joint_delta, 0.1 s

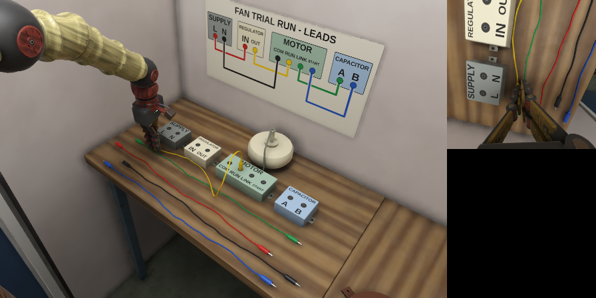R joints -26 43 41 46 3 45 -87, 698 333 858, 6 7 -100, -94 -34 -8, 0. Torso joints 293. Base. Camera 264 -442 1597, 52 54 -66, 73 -69 1

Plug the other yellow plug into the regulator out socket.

R502576428442502631522528
